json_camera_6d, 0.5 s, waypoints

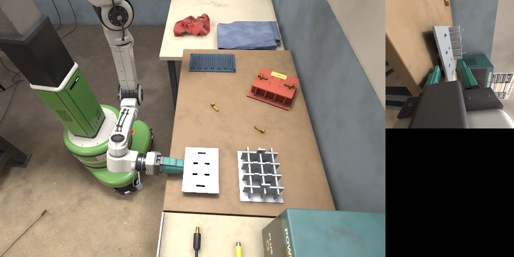R -48 142 844, 99 13 10, 15 -55 -82, 49. Base. Camera 823, -3 -56 -83
{"arm": {"position": [-0.048, 0.142, 0.844], "rotation": [0.051, -0.827, 0.560, 0.155, -0.548, -0.822], "gripper": 0.049}, "base": [0.000, 0.000, 0.000]}

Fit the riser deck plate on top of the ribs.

{"arm": {"position": [-0.016, 0.144, 0.844], "rotation": [0.051, -0.826, 0.561, 0.158, -0.548, -0.822], "gripper": 0.049}, "base": [0.000, 0.000, 0.000]}
